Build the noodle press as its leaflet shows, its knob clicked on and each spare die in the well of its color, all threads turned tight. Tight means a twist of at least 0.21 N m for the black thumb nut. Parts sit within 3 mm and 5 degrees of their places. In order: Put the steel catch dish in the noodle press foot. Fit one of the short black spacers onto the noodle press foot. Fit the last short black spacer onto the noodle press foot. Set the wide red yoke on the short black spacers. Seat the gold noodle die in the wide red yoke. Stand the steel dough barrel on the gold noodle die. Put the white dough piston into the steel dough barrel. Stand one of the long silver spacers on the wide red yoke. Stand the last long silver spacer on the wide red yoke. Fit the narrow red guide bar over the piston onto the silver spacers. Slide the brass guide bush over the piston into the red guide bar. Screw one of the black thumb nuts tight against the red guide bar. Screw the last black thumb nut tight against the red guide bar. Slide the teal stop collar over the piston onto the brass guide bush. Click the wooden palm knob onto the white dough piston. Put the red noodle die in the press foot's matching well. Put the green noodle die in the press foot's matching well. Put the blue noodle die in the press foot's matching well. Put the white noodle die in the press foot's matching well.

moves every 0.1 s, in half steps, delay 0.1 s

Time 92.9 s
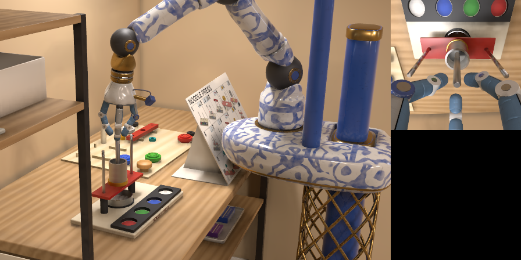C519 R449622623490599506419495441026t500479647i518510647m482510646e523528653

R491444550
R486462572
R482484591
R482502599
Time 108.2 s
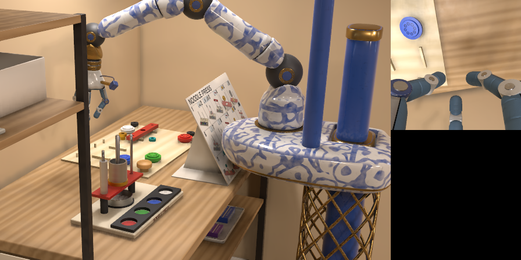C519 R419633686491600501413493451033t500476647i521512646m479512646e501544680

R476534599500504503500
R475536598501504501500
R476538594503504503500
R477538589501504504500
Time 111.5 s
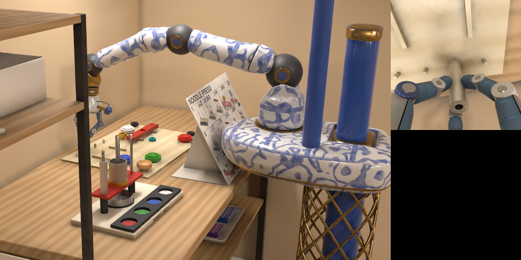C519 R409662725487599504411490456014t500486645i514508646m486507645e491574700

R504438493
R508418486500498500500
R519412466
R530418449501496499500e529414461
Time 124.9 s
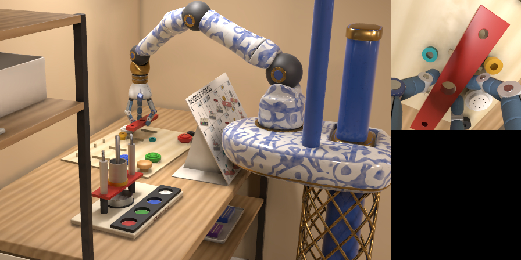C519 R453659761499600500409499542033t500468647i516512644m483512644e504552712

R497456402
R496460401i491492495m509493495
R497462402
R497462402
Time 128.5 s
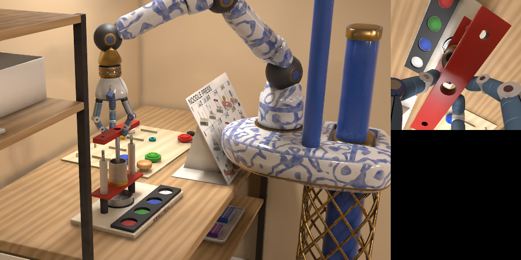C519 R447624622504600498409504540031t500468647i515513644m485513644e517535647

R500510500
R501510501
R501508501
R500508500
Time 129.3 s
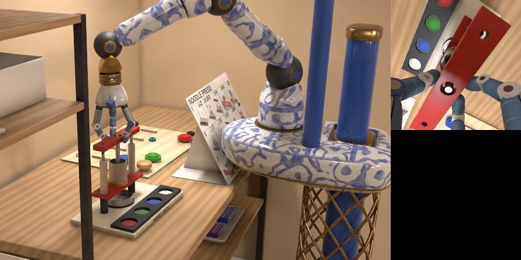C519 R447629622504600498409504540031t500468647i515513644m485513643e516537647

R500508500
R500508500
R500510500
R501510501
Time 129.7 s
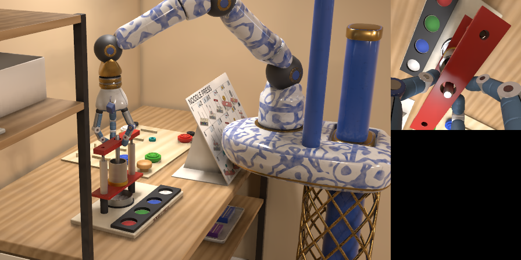C519 R447631622504600498409504540031t500468647i515513644m485513643e516537646

R501508501
R500508500
R500508500i496488496
R500498500
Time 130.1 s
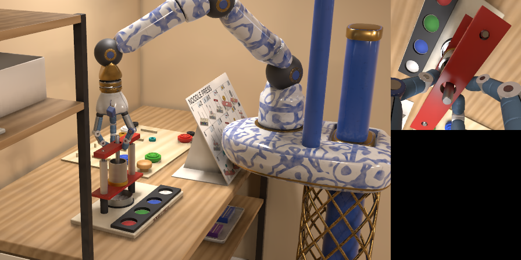C519 R447634622504600498409504540031t500468647i515513644m485513643e515538646

hold
hold
Ri493492496m506493497
hold
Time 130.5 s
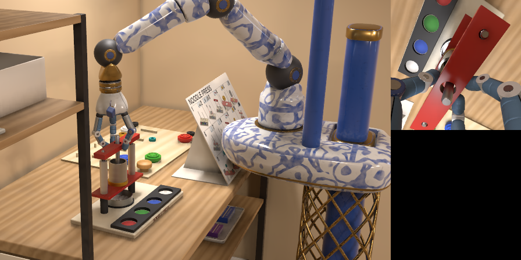C519 R447634622504600498409505540031t500468647i515512644m485513643e515538646

hold
hold
R501502501
R501506501
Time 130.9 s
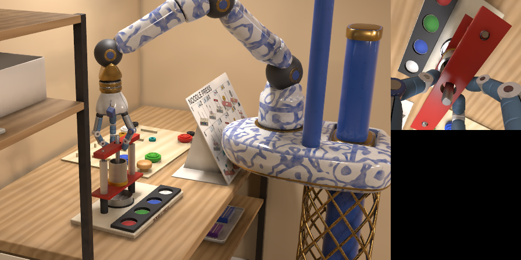C519 R447634622504600498409504540031t500469647i514513644m486513644e515538646

R501508501
R500508503
R500510503
R501510504
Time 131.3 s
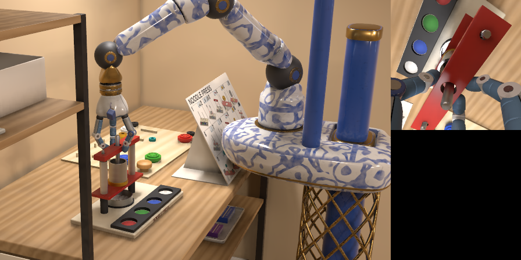C519 R447636622504600498409504540031t500469647i514513644m486513643e514539646

hold
hold
R500500503
hold
Rt500514496i494493497m504494497
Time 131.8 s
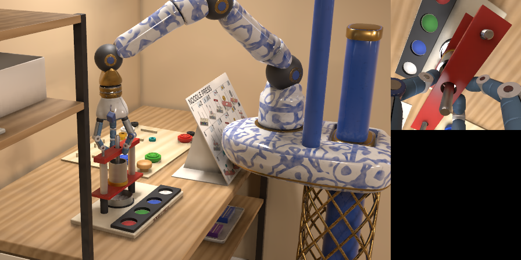C519 R447637623504600498409505541031t500468647i514514644m486514643e514539646

Rt500506499i498497499m502497499
Rt500499500i501500500m499500500
Ri501500500m499500500
Rt500499499i502501500m498501500
R501500501t500499499i502501500m497501500
Rt500496499i505502500m494503500
Rt500490500i515506502m484506502
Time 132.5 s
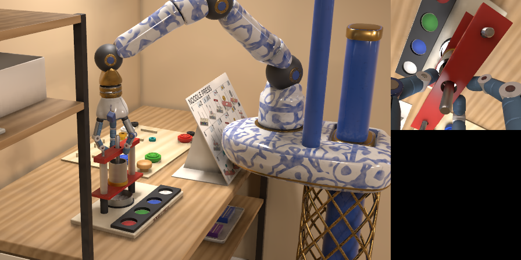C519 R447637623504600498409505540036t500466647i516515644m484515643e514539646

Rt500492500i516505502m484505503
Rt500496500i513504502m487503502
Rt500502500i508502501m493501501
Rm496501501
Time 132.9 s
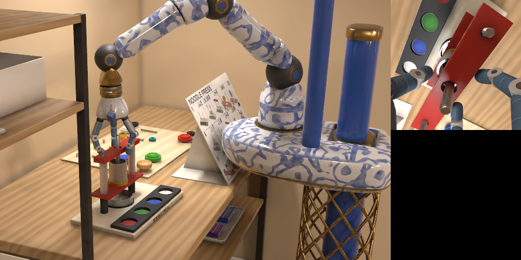C519 R447637623504600498409505540062t500458647i531520646m469519646e514539646

hold
R500486500i501500500
R500468500m499500500
R501446501
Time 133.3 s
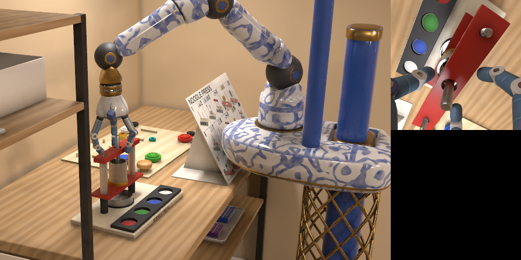C519 R447635623504600498409504540063t500460647i534520646m466520647e514539646

R501430501
R499424510
R496426524t500502500i499499500m502499500
R492446551t500507500i494496500m506496500
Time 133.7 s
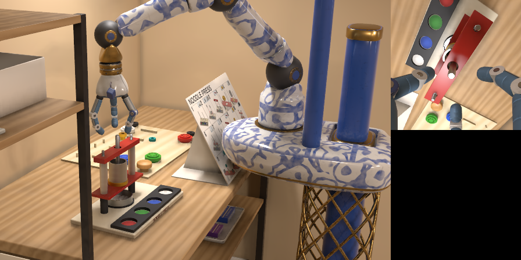C519 R447620624504600498409504540064t500460647i534520646m465520647e518534649

R491468578t500505500i497498500m504498500
R489492595t500505499i494496499m506496499
R487510602t500503500i498499500m502499500
R487524605501500501500t500505500i496498500m504497500
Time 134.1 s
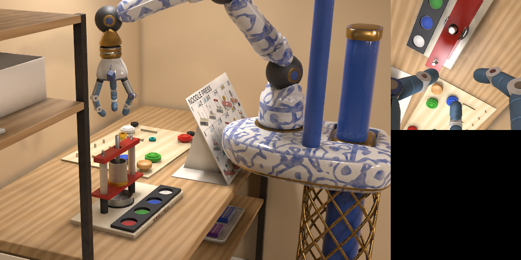C519 R445615642504600498409504540052t500466646i529517646m471517646e519530656

R487532605i497498501m504498501
R487536602t500501500i499500500m501499500
R487538602t500506499i493496498m508496498
R487540599t500501500i499499500m502499499
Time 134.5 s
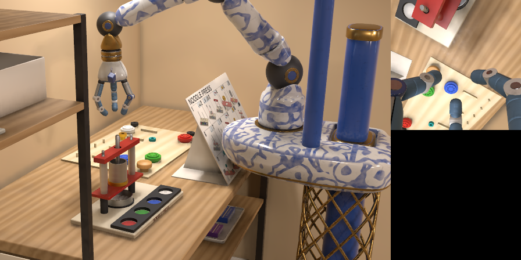C519 R442622665503600498409504540045t500470646i527516646m474515647e516530665

R489542598501502501500t500505499i494496498m507496498
R492542598t500498501i501501501m498501501
R492542601500500503500i501501501
R493542602e475524537
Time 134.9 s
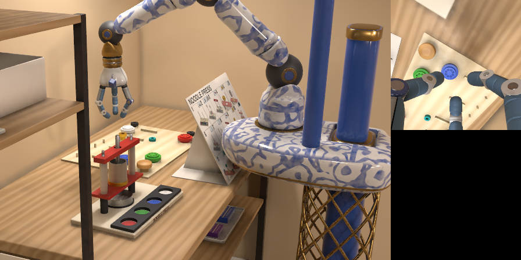C519 R440632687503600499409503541037t500473646i523513646m478513646e511533673

R494540601t500499500
R494540598501500501500
R496540599
R497540600501500501500
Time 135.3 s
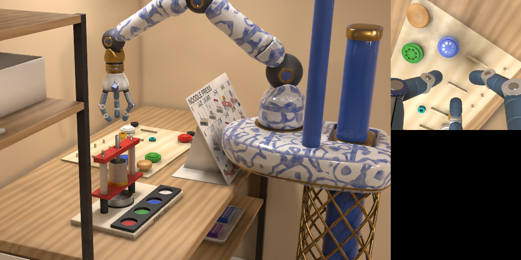C519 R439641710502600498409503541041t500471647i525515647m476514647e505540683

R497540600
R497540600503500503500
R497540600
R497540600
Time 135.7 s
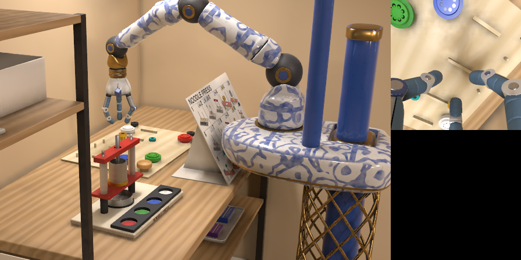C519 R438650732502600499409502541041t500471647i525515647m476514647e500549695

R496542599500500503500
R497542595
R498540588
R498536568
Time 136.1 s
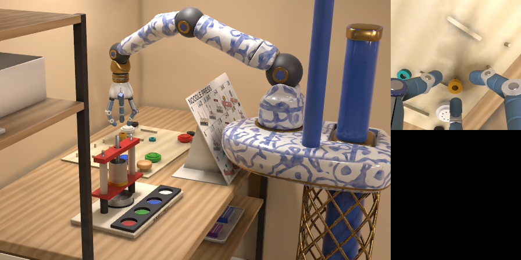C519 R437659754501600499409501541041t500471647i525515647m476514647e498562709

R501528542
R500516520
hold
hold
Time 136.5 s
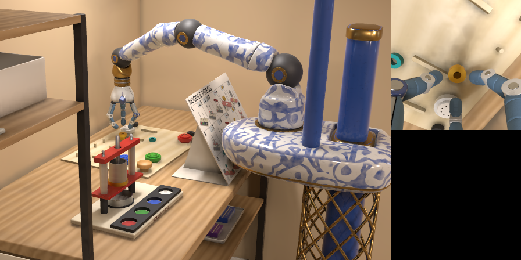C519 R437664762501600499409501541041t500471647i525515647m475514647e497572717

hold
R499516499
R500532497501500501500
R499538496
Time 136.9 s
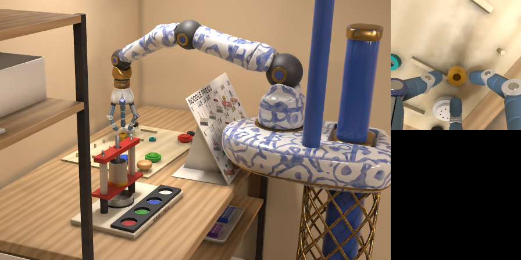C519 R437667762500600500409500541041t500471647i525515647m475514647e497573717

R499534496t500503500i498498500m502499500
R499524499t500505500i496497500m504497500
R500510500t500505500
Rt500505500i495497500m504497500
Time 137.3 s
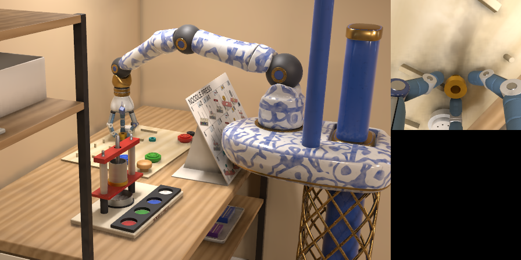C519 R437673761500600500409500541035t500475647i523513647m478513647e496577717

Rt500505500i495498500m505498500
R500500500t500505500i495498500m505498500
Rt500505500i495497500m505498500
Rt500502499i497498499m503499499
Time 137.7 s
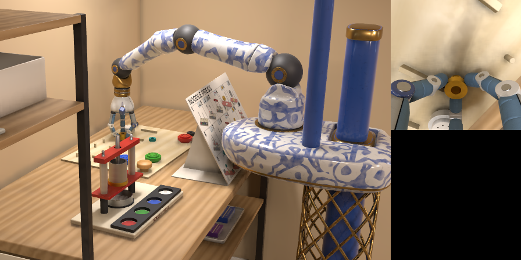C519 R437673761500600500409500541026t500480647i518511647m481511647e496577717

Rt500505497i492495496m508495496
Rt500509495i487493493m513492493
Rt500511495i486492492m514492492
Ri487493493
hold
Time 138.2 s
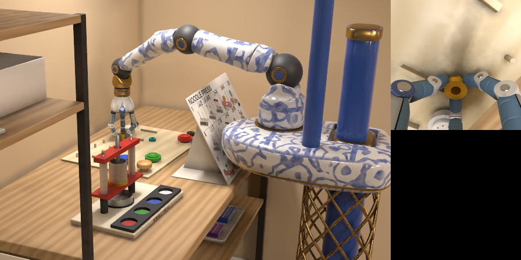C519 R437673761500600500409500541023t500481646i517509646m482510647e496577717

hold
R500482500
R500464494500498500500
R504446476500494500500
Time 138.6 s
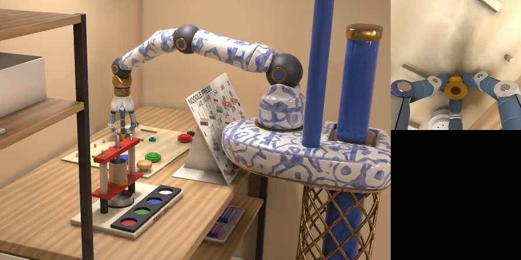C519 R437672761500600500409500541023t500481646i517509646m482510646e496576717

R505436455500490500500
R507436432500486500500
R510446415500482500500
R510454407499480499500
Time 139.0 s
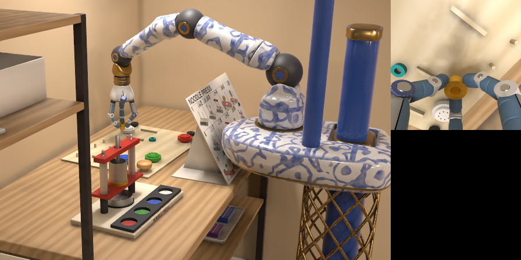C519 R438660752499600500406499534023t500481646i517509646m482510646e498561710

R511460405499480499500
R510462401499478499500e516446440
R510464401499478499500i487495494
R508464402499480499500
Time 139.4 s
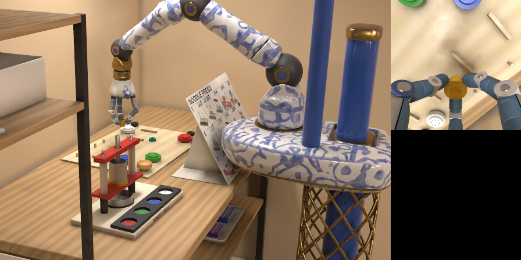C519 R440649728499600500401499516023t500481646i517509646m482510646e504544694

R509462405499480499500
R510460404499478499500
R510460401499478499500
R507460404499480499500
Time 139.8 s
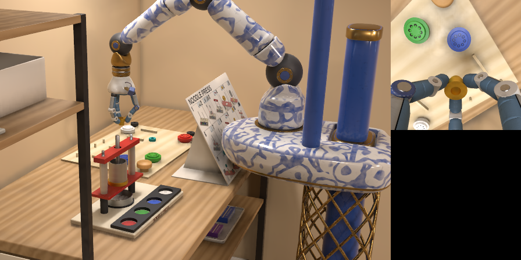C519 R442642709499600500400499502023t500481646i516510646m482510646e508537686

R507462404499480499500
R508462402500480500500
R508462402500478500500
R508466402499478499500
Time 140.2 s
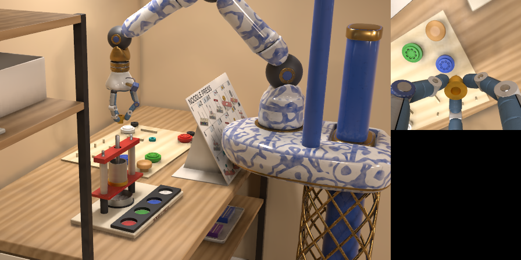C519 R444634687499600500401499486023t500481646i516510646m482510646e514530677

R508468402499480499500
R508470402500480500500
R510472401500478500500
R508472399499478499500
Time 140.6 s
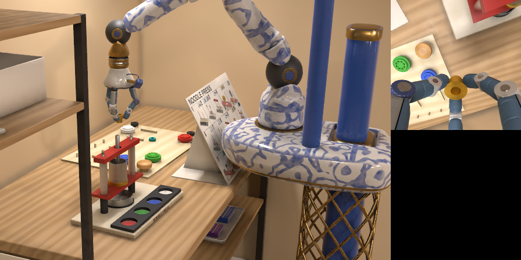C519 R446626665499600499404499471023t500481646i516510646m482510646e518527670

R510474398499478499500
R508478399500478500500
R508478399499478501500
R510482404497480500500
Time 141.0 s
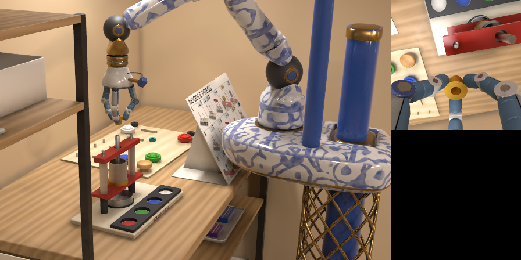C519 R447621643500600500411500455023t500481646i516510646m482510646e520527663

R507488412499482499500
R505496435500486500500
R505504457499490501500
R504504482
